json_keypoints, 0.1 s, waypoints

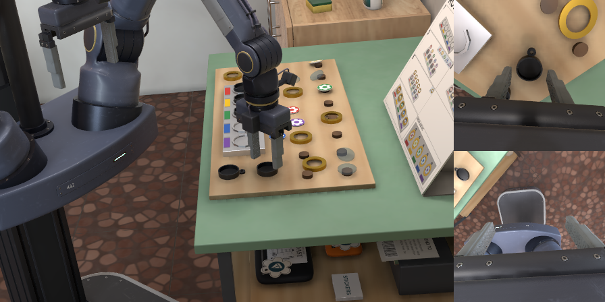R 336 -101 1133, 0 0 -100, 0 -100 0, 110. L 477 195 847, 0 0 -100, 99 -16 0, 54. Camera 1263 -812 1583, -58 65 -49, 78 62 -9
{"right": {"points": [335.7, -101.3, 1253.4, 335.6, -36.4, 1133.3, 335.6, -166.4, 1133.5]}, "left": {"points": [476.6, 194.6, 967.0, 513.0, 188.5, 847.0, 440.1, 200.6, 847.0]}}

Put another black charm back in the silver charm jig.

{"right": {"points": [335.6, -100.4, 1253.5, 335.6, -35.7, 1133.4, 335.3, -165.7, 1133.6]}, "left": {"points": [476.0, 195.2, 955.1, 512.4, 189.1, 835.1, 439.5, 201.2, 835.1]}}
